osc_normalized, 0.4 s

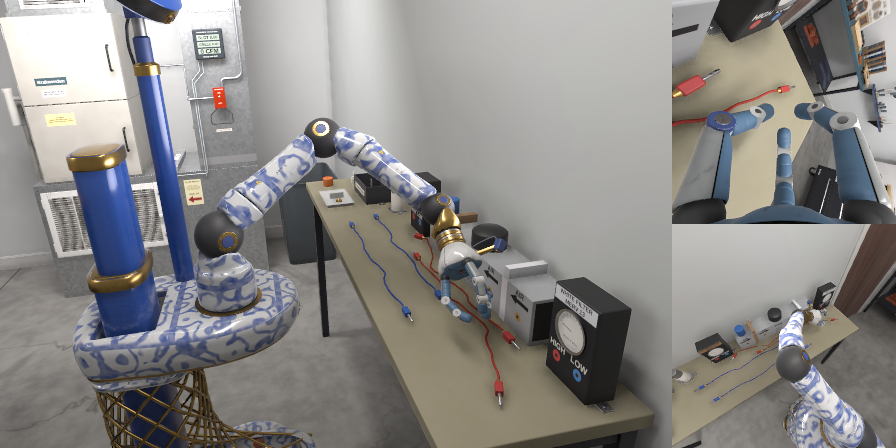R 558 -300 97, 2 -82 -57, -86 -31 41, 28, tips 0 -22 147, 19 11 147, -19 11 147. Base. Camera 165 -1058 610, 15 92 -36, 98 -18 -5

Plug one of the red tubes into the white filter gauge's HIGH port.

[0.085, -0.401, -0.225, -0.064, 0.009, -0.333, 0.60, 0.000, 0.000, 0.000, 0.000, 0.000, 0.000, 0.000, 0.000, 0.000, 0.000, 0.000, 0.000]
